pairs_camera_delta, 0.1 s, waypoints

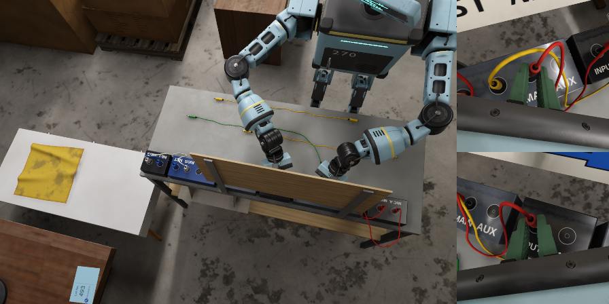R 220 128 1361, 28 84 46, -95 31 1, 13. L 365 159 1337, -36 72 59, -71 -63 32, 12. Base. Camera 1441, -11 -35 -93

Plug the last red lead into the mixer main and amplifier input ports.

R: position x=+2 y=+7 z=+18 rotation rx=+0.2 ry=-0.2 rz=+0.1 grip=-13 | L: position x=+2 y=+7 z=+18 rotation rx=+0.0 ry=-0.3 rz=+0.1 grip=-12 | base forward=+0 left=+0 turn_left=+0.0
